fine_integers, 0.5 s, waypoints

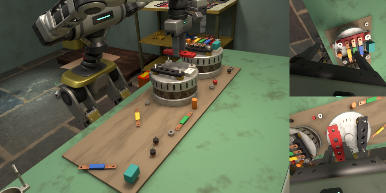R 452 33 1013, 0 0 -100, 2 -100 0, 32. L 390 270 1032, 0 0 -100, 87 -48 0, 110. Base. Camera 890 -689 1338, -56 64 -52, 79 61 -10
45181,3336,101333,31396,349,-40,3162,39021,27010,103196,27050,15947,3,11000,0,0,0

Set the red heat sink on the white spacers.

45233,3472,100688,31486,324,18,2366,39016,26995,103201,27046,15946,0,11000,1,-3,0
